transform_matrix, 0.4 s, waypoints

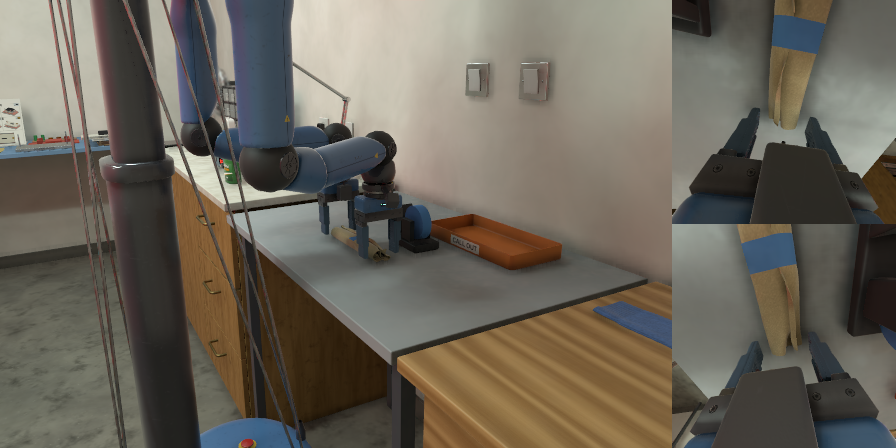R 355 -88 27, 0 0 -100, 100 -1 0, 66. L 358 116 26, 0 0 -100, -100 2 0, 66. Base. Camera -231 -1085 426, 42 86 -28, 90 -44 -2
right matrix: 0.015 1.000 0.003 0.355 1.000 -0.015 -0.002 -0.088 -0.002 0.003 -1.000 0.027; gripper: 0.066
left matrix: -0.017 -1.000 0.003 0.358 -1.000 0.017 -0.001 0.116 0.001 -0.003 -1.000 0.026; gripper: 0.066
base: 0.000 0.000 0.000

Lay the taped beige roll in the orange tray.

right matrix: 0.015 1.000 0.003 0.355 1.000 -0.015 -0.002 -0.088 -0.002 0.003 -1.000 0.015
left matrix: -0.017 -1.000 0.004 0.360 -1.000 0.017 -0.001 0.115 0.001 -0.004 -1.000 0.014
